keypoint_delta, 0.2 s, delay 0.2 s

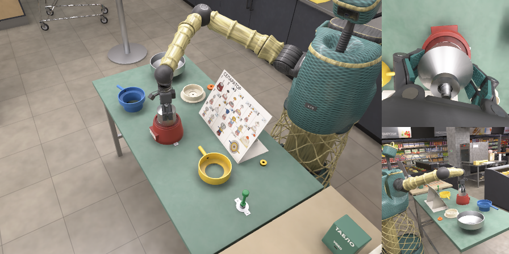R -122 1032 1135, 0 100 0, -18 0 98, 94. Base. Camera 1192, 0 71 70, 100 0 0

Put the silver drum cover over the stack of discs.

R500501499504499485498500517 B500500500
